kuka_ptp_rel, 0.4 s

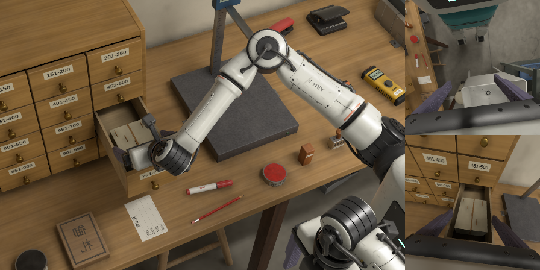R joints -53 121 27 95 -115 83 126, 446 -611 229, 0 -72 -69, -100 0 0, 118. L joints 128 7 -89 81 127 -101 77, 372 -20 473, 0 0 -100, 0 100 0, 128. Torso joints 384. Camera 785 246 1477, -31 -52 -79, -89 45 6

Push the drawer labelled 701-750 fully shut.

R: PTP_REL {A1 1.65, A2 2.86, A3 1.07, A4 5.54, A5 1.57, A6 3.87, A7 3.65}
R: GRIP(78.5)
